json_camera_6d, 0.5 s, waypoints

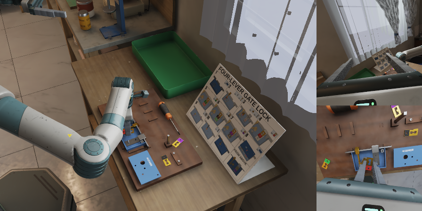R -132 106 1350, 0 68 73, 16 72 -67, 24. L -355 -404 1234, 99 15 -5, -15 79 -59, 128. Base. Camera 1125, 0 -69 -72
{"right": {"position": [-0.132, 0.106, 1.350], "rotation": [0.987, -0.120, 0.110, 0.162, 0.721, -0.674], "gripper": 0.024}, "left": {"position": [-0.355, -0.404, 1.234], "rotation": [0.052, -0.591, -0.805, -0.150, 0.792, -0.591], "gripper": 0.128}, "base": [0.000, 0.000, 0.000]}

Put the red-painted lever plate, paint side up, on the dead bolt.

{"right": {"position": [-0.113, 0.134, 1.342], "rotation": [0.904, -0.311, 0.293, 0.428, 0.661, -0.616], "gripper": 0.000}, "left": {"position": [-0.355, -0.405, 1.235], "rotation": [0.051, -0.591, -0.805, -0.149, 0.793, -0.591], "gripper": 0.128}, "base": [0.000, 0.000, 0.000]}
